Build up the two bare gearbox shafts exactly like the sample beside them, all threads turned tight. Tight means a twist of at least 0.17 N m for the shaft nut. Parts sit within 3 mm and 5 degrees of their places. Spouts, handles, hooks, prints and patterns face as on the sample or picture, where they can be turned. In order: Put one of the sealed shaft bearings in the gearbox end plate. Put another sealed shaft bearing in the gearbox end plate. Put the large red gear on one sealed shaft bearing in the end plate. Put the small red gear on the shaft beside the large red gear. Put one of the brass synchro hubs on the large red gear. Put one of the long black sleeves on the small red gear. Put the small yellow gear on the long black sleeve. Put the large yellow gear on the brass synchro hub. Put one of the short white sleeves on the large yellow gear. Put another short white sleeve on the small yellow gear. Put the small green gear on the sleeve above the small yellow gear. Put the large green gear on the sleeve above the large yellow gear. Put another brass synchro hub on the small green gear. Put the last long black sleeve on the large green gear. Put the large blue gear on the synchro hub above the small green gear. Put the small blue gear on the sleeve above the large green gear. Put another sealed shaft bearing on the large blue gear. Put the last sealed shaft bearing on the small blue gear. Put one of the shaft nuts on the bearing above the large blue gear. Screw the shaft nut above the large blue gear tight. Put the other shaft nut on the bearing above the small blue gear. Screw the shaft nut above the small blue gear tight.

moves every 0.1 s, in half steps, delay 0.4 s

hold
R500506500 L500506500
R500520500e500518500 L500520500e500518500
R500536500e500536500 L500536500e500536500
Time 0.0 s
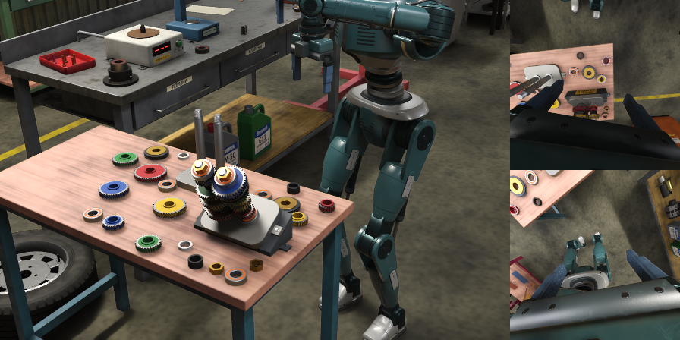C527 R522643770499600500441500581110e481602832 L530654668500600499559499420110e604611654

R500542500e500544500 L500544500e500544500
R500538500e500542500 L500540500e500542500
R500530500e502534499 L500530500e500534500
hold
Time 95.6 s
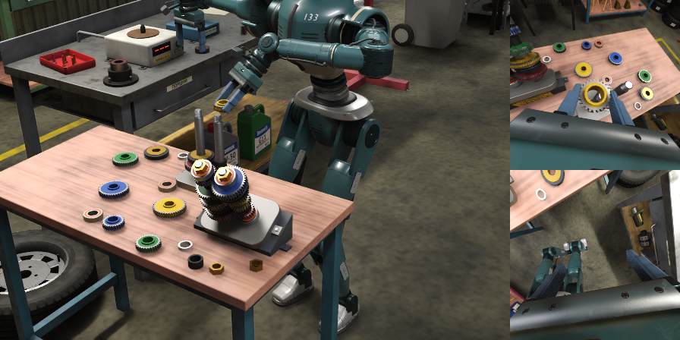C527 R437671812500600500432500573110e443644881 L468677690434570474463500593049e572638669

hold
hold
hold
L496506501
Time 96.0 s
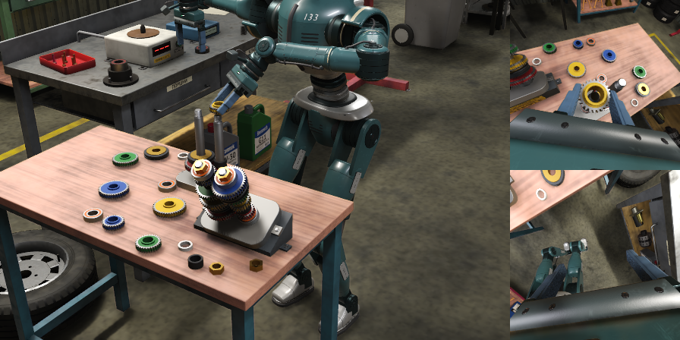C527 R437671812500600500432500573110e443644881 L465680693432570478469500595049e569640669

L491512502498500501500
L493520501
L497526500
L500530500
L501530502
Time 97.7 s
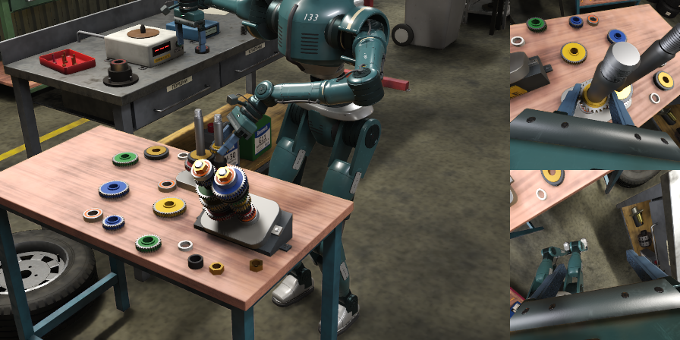C527 R437671812500600500432500573110e443644881 L464714693431569478470500595049e566660670

hold
L500502500502500499510
L500500500502500499509
hold
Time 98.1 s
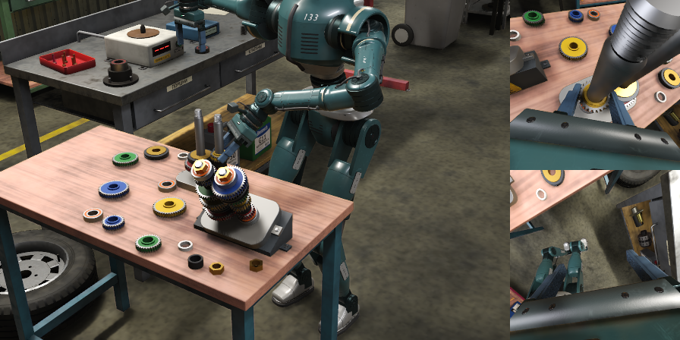C527 R437671812500600500432500573110e443644881 L464718693431569478470501595049e566661670

L503498500
L514494504
L530488509
L554474510500506500500e554478490
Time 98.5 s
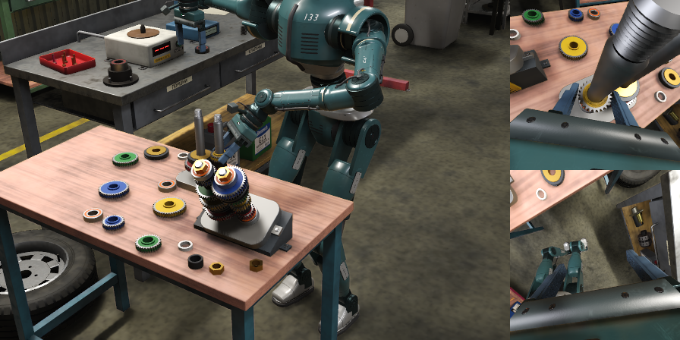C527 R438671812500600500432500573110e443644881 L464718693432569478470500595058e566661670

L573458508500512500500e576462490
L574438496501520502500e596448495
L567428484500528500500
L560420475500532500500
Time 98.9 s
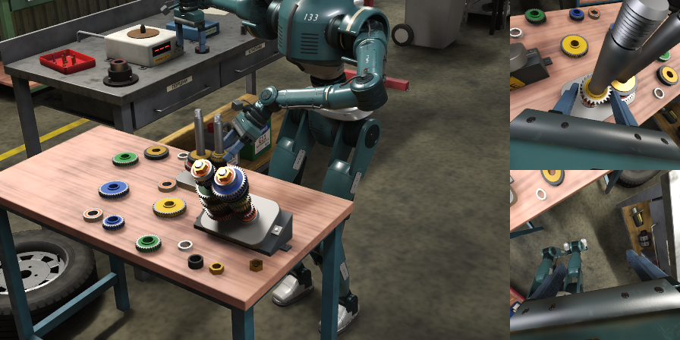C527 R437671812500600500432500573110e443644881 L470715694431569479471500596058e572659669

L555418473500532500540
L553416473500532500540
L553416470498534501540
L552416468500534503533
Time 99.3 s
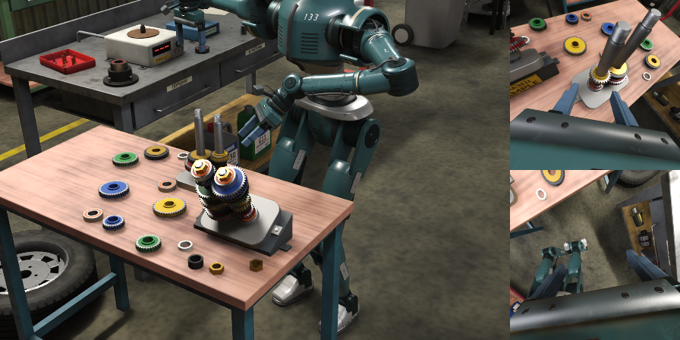C527 R438671812500600500432500573110e443644881 L485700691429570492490500599058e594647670

L553418470500534500500
L553418470500534500500
L553420473500532500500
L544434478500528500500
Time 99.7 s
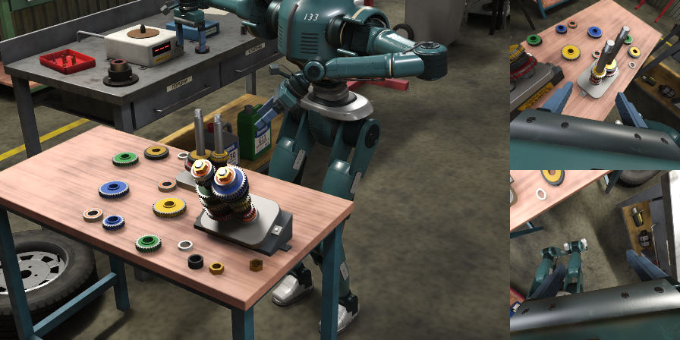C527 R438671812500600500432500573110e443644881 L496685686429569508511501599083e608642674

L535450482500522500500
L521466488500514500500
L514478491500508500500
L507490497500506500500
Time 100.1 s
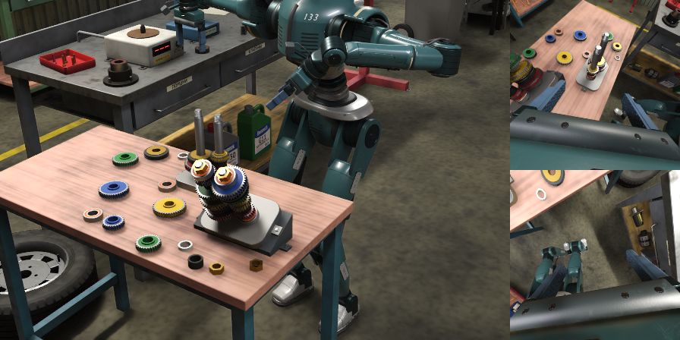C527 R438671812500600500432500573110e443644881 L508667681432569525535500594103e618642679

L503496497
L502498499
hold
hold
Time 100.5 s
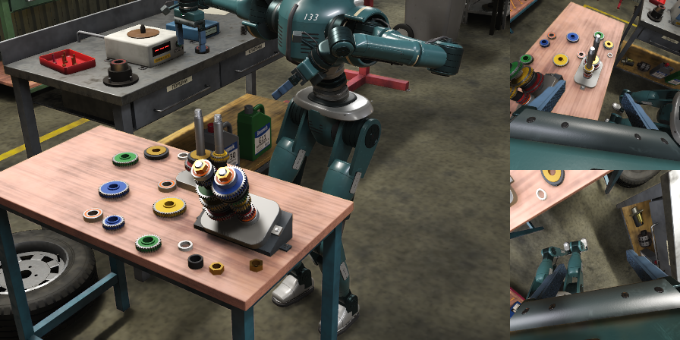C527 R438671812500600500432500573110e443644881 L512660678435569532545500590103e619642680

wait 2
B500501499
B499503498
B498504496
L500500500 B498505495
B498507494
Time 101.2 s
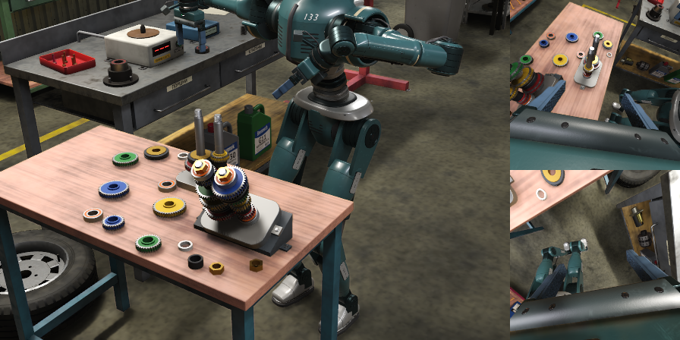C527 R438671812500600500432500573110e443644881 L513660678435569532545500589103e619642679

B497508493
B496509492
B496511491
B496512490
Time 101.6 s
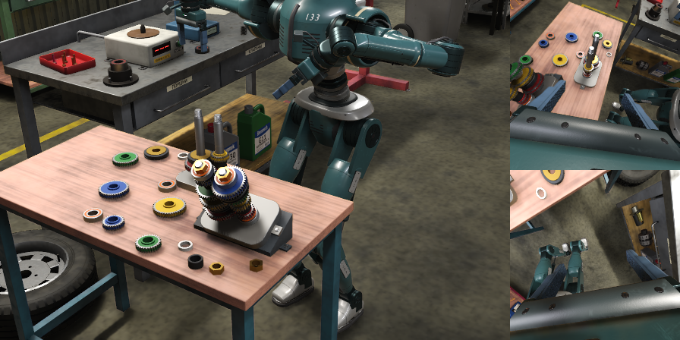C527 R440671812500600500433500574110e446644882 L513660678436569533546500589103e619642677

B495513489
B494514488
B494516487
B494517485
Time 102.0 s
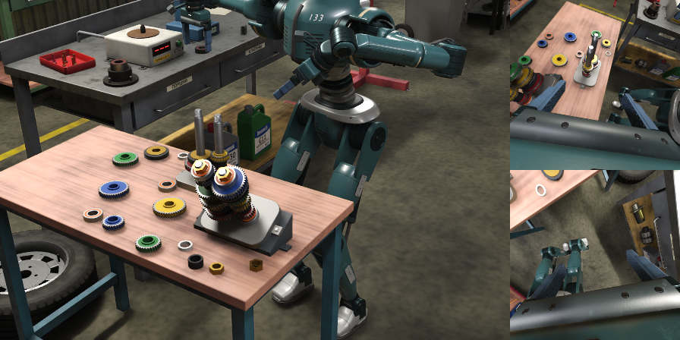C527 R444671813500600500435500576110e453644882 L514660677436569535548500588103e620642673

B493518484
B493519484
B492521483
B492522481
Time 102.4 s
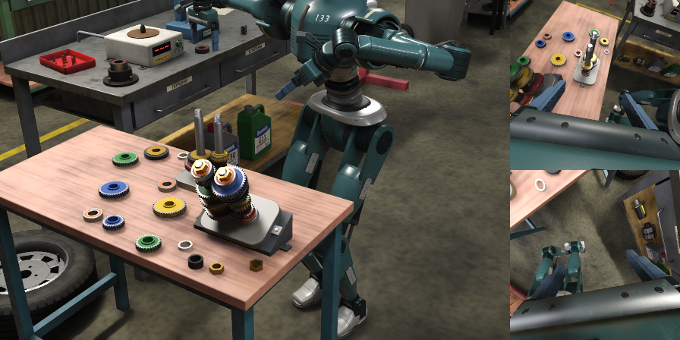C527 R450671814500600500437500578110e460644883 L515660675438569537551500586103e621642669

B492523480
B491524480
B490525479
B490526477
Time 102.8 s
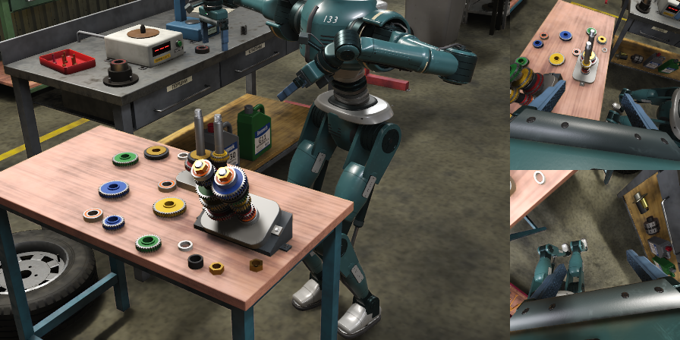C527 R460671815500600500442500581110e476644883 L518660673440569540556500583103e623642659

B490527476
B490528476
B490529475
B489530475
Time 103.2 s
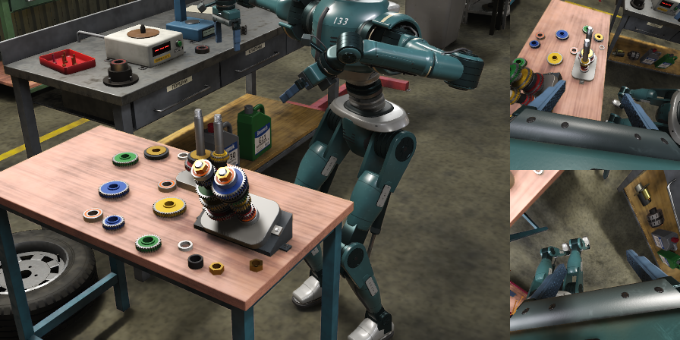C527 R472671815500600500447500585110e492644882 L520660670442569544561500579103e625642650

B489532474
B488532473
B488533471
B488534471
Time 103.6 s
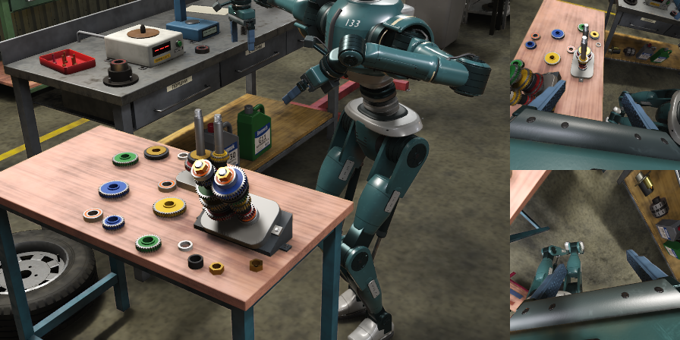C527 R485671815500600500453500588110e511644880 L522660666446569548567500575103e625642638

B488535471
B487535470
B487536469
B487537469
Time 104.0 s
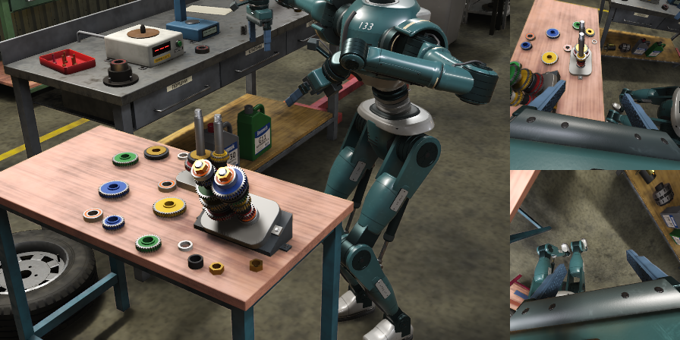C527 R498671813500600500460500592110e526644877 L525660662450569552572500570103e625642628

B487537468
B486538468
B486538467
B486539467
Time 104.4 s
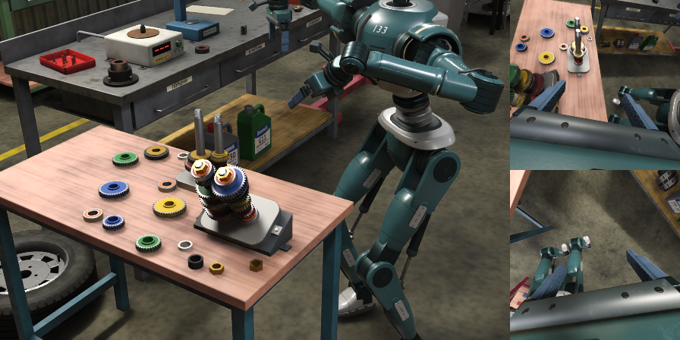C527 R517671810500600500470500595110e554644869 L527660657455569557579500562103e623642611

B486540466
B486540466
B486540466
B486541465
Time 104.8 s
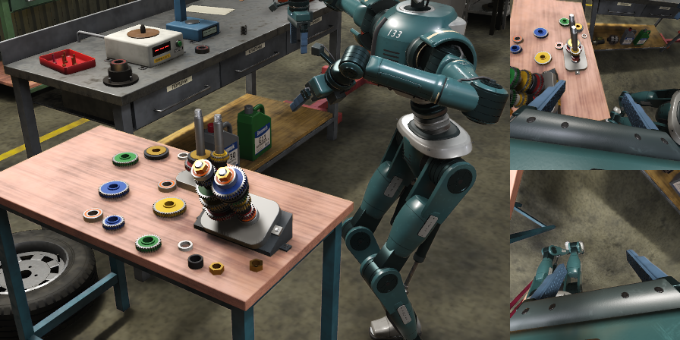C527 R534671804500600500479500598110e577644860 L529660651461569561584500554103e620642596

B485541465
B485541465
B485541465
B485542464
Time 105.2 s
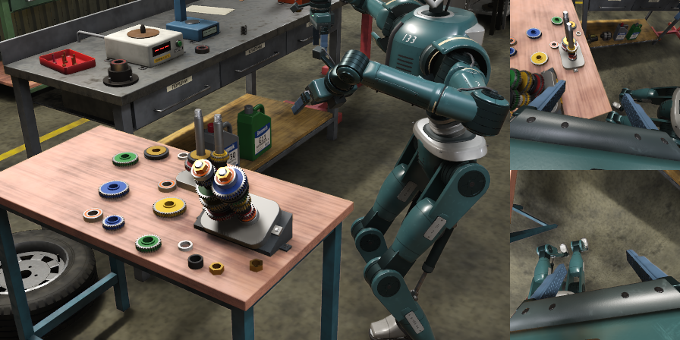C527 R551671797500600500489500599110e599644848 L530660645468569565589500545103e615642580

B485542464
B486542465
B486542465
B485542464
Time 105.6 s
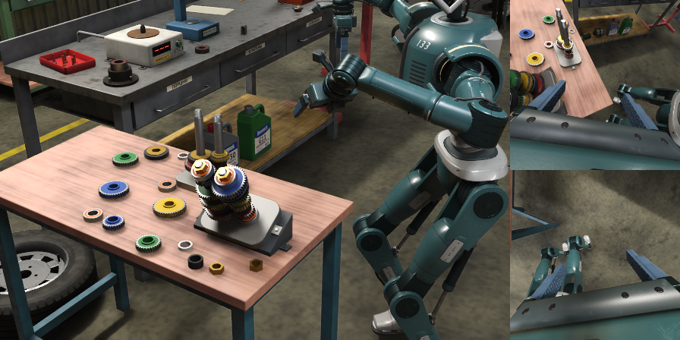C527 R568671788500600500500500600110e622644833 L531660639475569568594500535103e609642565

B485542464
B485542465
B485541465
B485541465
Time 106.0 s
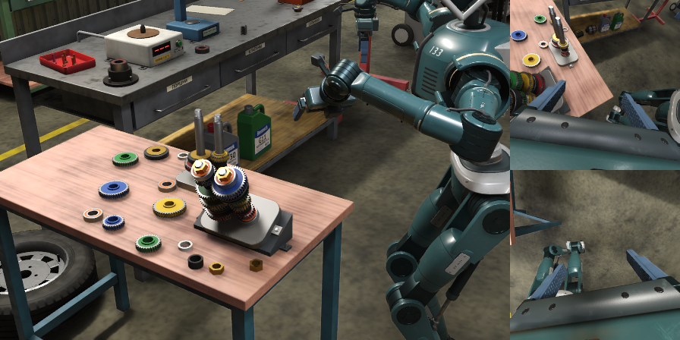C527 R583671776500600500511500599110e642644815 L531660632482569570597500524103e600642551

B486541464
B486541465
B485541465
B485541466
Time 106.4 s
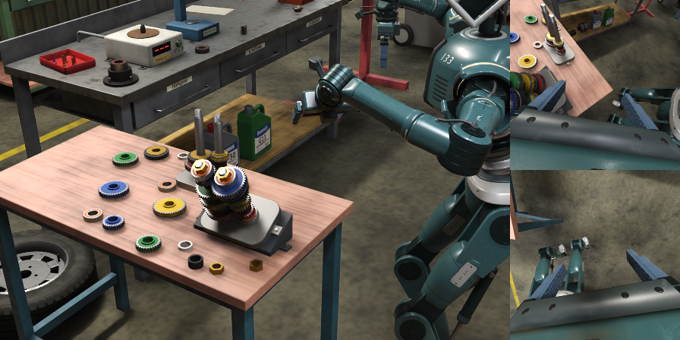C527 R598671763500600500522500598110e661644796 L531660626490569572599500514103e591642537

B486540466
B486540466
B486539467
B486539467
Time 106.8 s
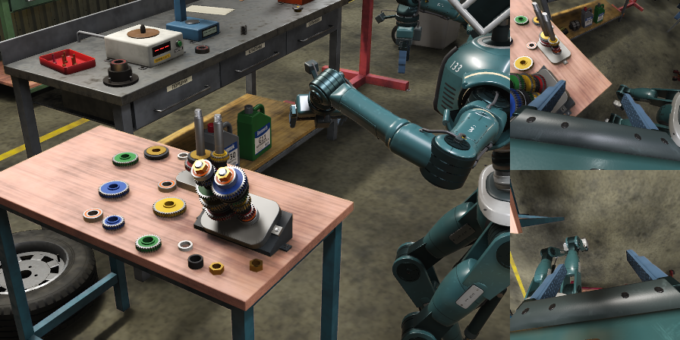C527 R611671749500600500532500595110e677644775 L530660620498569572600500503103e580642525

B487538467
B487537468
B487536469
B487536469
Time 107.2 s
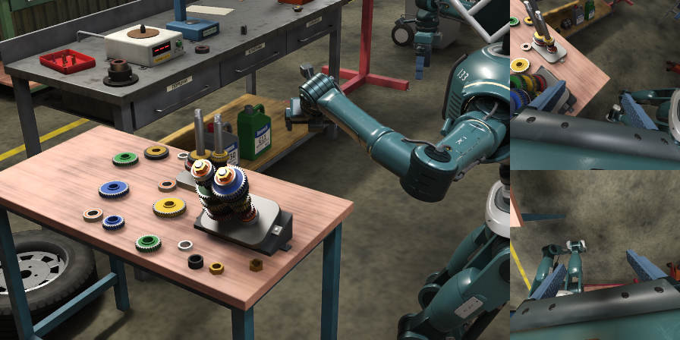C527 R622671734500600500541500591110e690644753 L528660614505569572600500493103e568642515

B487536470
B487535471
B488534471
B488533472
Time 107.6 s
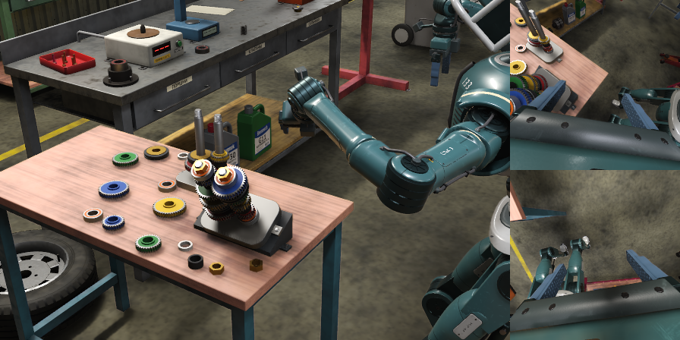C527 R631671719500600500550500587110e700644732 L525660609512569571599500483103e556642507

B488532472
B489531473
B489530474
B489529475
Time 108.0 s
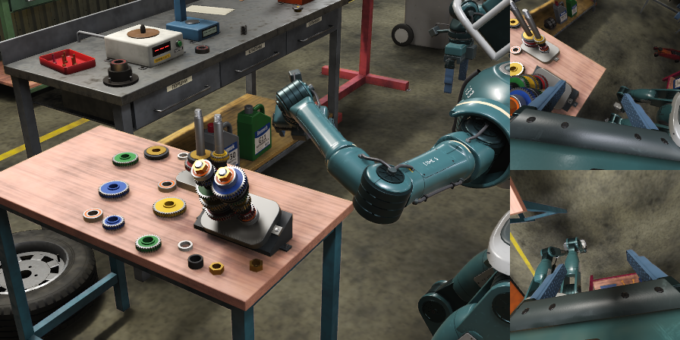C527 R638671705500600500558500582110e708644711 L523660604518569570597500475103e544642499

B489529476
B490528477
B491526478
B491525478
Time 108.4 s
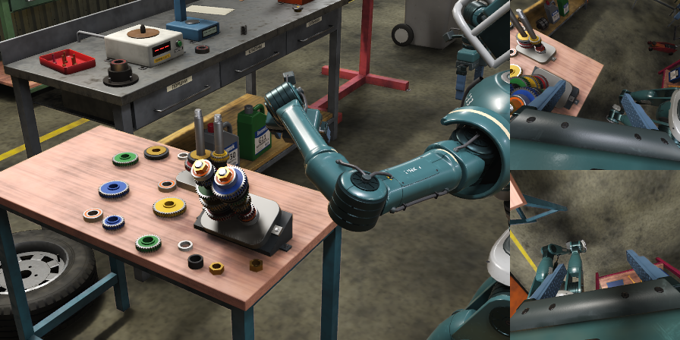C527 R643671691500600500564500577110e714644692 L520660600524569568594500467103e534642494

B491524479
B491523480
B492522481
B492521482
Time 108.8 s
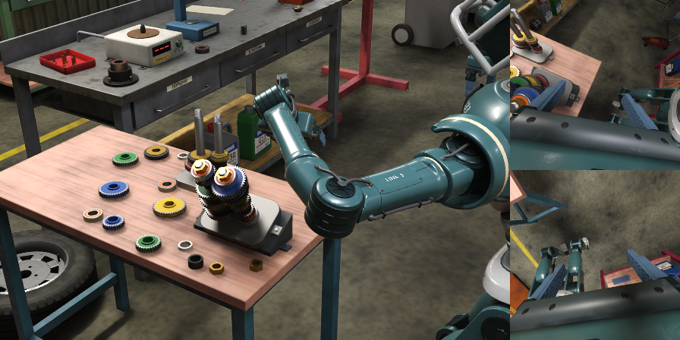C527 R647671679500600500569500572110e717644676 L517660596529569567592500460103e524642490

B493520483
B493519485
B494517486
B494516486
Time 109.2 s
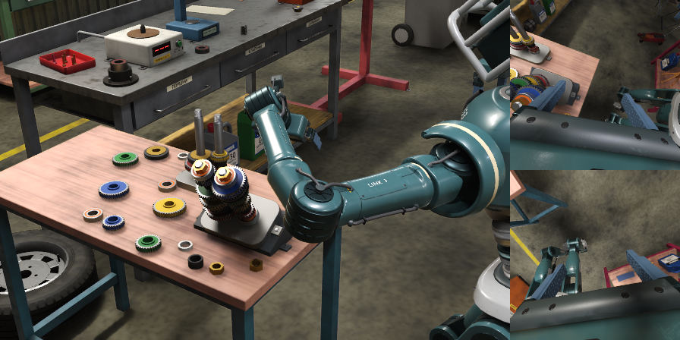C527 R649671668500600500573500568110e719644661 L515660594533569565589500455103e515642487

B494514487
B495513489
B495512490
B496511490
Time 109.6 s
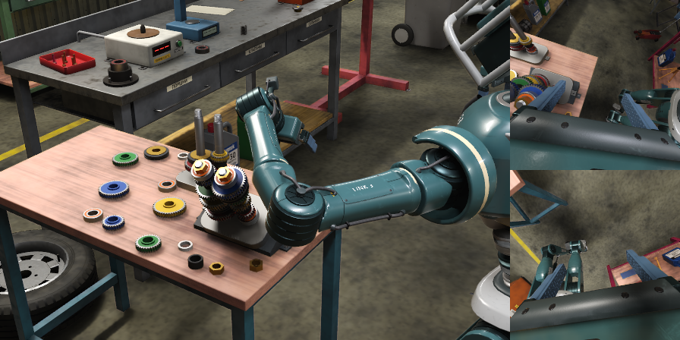C527 R650671660500600500576500564110e720644650 L513660592535569563587500451103e508642486

B496510491
B497508493
B498507495
B498505496
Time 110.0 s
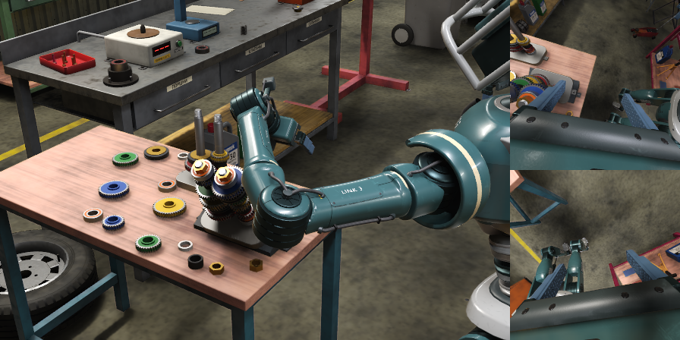C527 R651671655500600500578500562110e720644644 L512660591537569562586500448103e505642485

B498504496
B499503497
hold
hold
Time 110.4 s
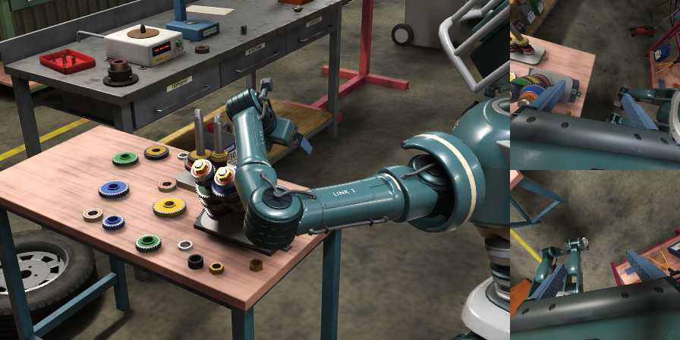C527 R651671650500600500580500560110e720644638 L511660590539569561584500446103e501642484

B499501499
B499503498
B499504496
B499505495
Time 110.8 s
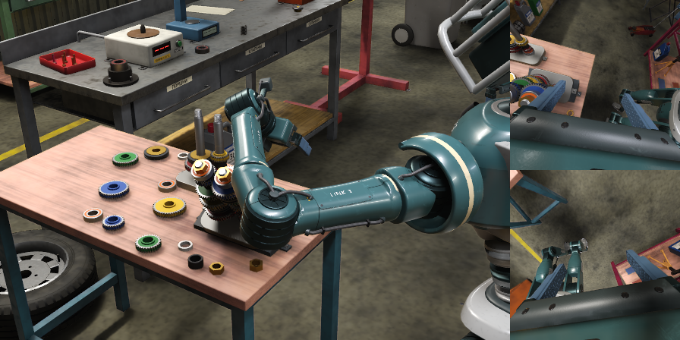C527 R651671649500600500580500560110e720644637 L510660589539569561584500446103e500642484

B498506494
B497508493
B497509492
B497510491
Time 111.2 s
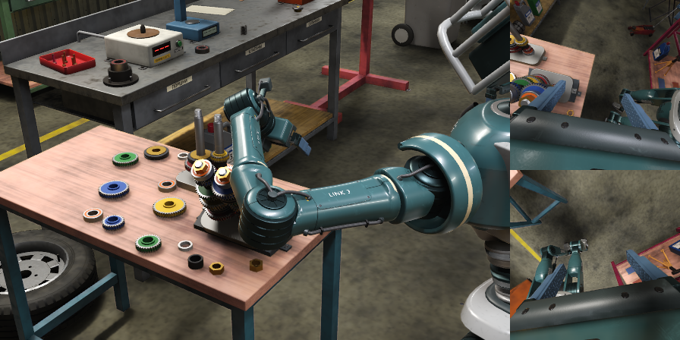C527 R652671648500600500581500559110e720644634 L510660589540569561583500445103e499642484

B497511490
B497513489
B496514487
B496515486
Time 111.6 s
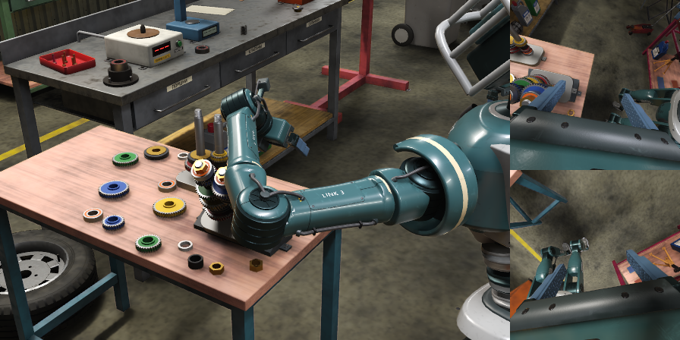C527 R652671644500600500582500557110e720644629 L509660589541569560582500443103e495642484

B496516485
B495518484
B495519483
B494520482
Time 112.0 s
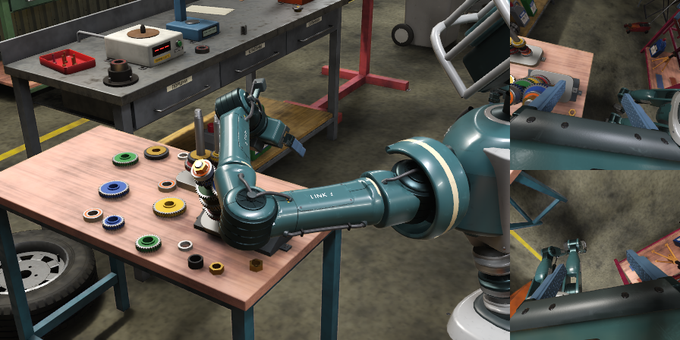C527 R652671639500600500584500554110e720644620 L507660588543569558580500440103e489642484

B494521481
B494522480
B494523479
B494524478
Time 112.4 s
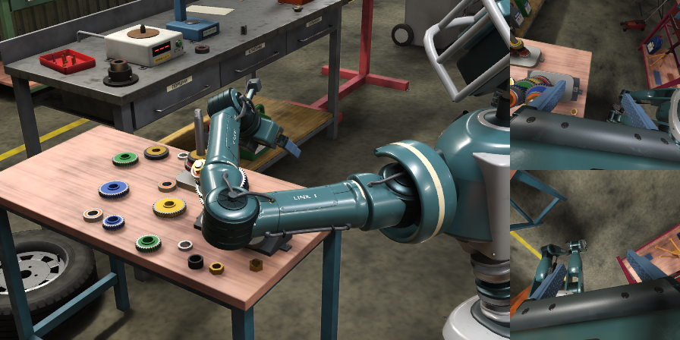C527 R652671631500600500587500550110e718644609 L505660588546569556577500436103e481642484

B493525477
B493526476
B493527475
B492528474
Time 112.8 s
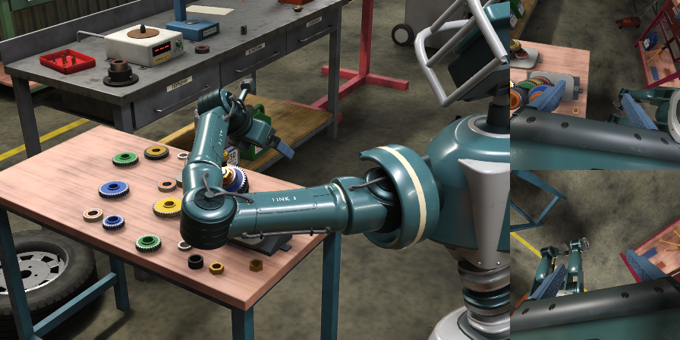C527 R651671621500600500590500545110e716644594 L502660587549569553573500432103e471642485

B492530474
B492530473
B492531472
B492532471
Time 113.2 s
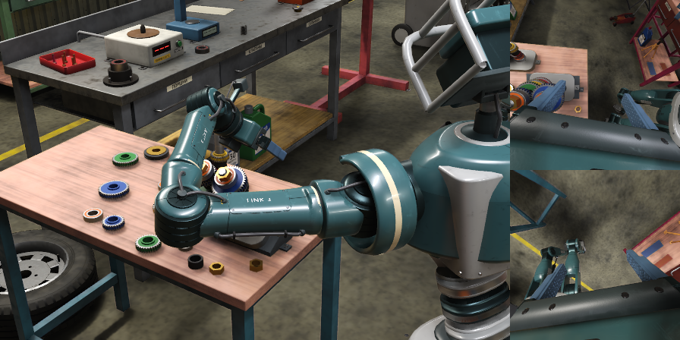C527 R649671609500600500593500538110e712644578 L498660587553569549568500426103e460642487

B491533470
B491533469
B491534469
B491535469
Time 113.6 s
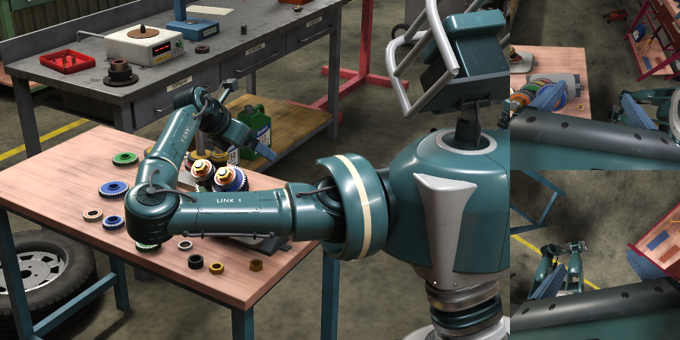C527 R646671596500600500595500530110e706644559 L494660586557569545561500421103e447642491

B491536468
B491537467
B490537466
B490537466
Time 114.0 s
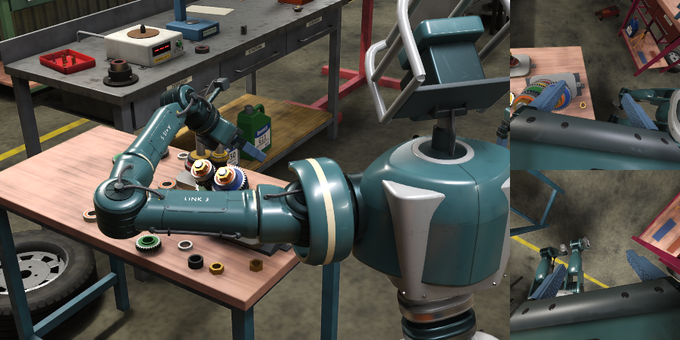C527 R642671582500600500598500521110e698644540 L489660587561569539554500416103e433642496

B490538465
B490539465
B490539464
B490539464
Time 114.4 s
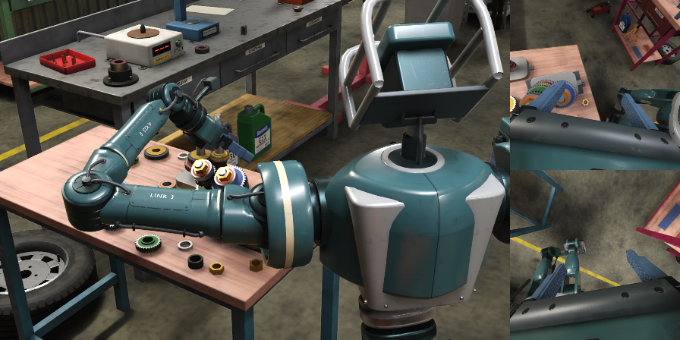C527 R636671569500600500599500512110e689644524 L484660587564569533546500411103e423642501

B490540464
B490541464
B490541463
B489541463
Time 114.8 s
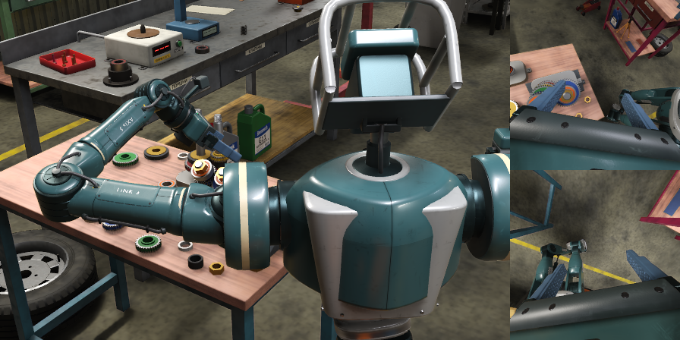C527 R627671553500600500600500500110e673644499 L478660589568569525535500406103e405642511

B489541463
B490541462
B490542462
B489542462
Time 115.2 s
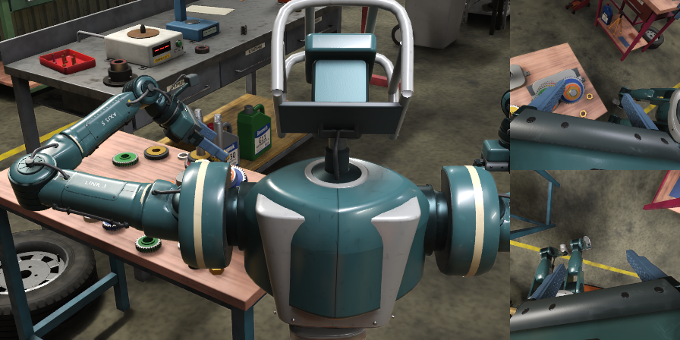C527 R616671538500600500599500489110e656644480 L472660591570569518524500403103e391642522

B489542462
B489541462
B490542462
B490542462
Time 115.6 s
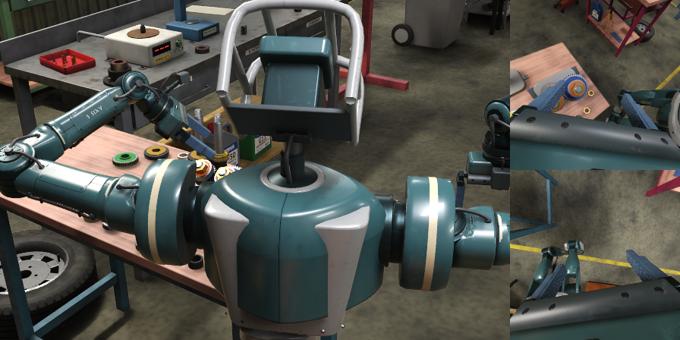C527 R604671525500600500597500478110e636644462 L467660593572569510513500401103e378642534

B489542462
B489542462
B489542462
B490541463
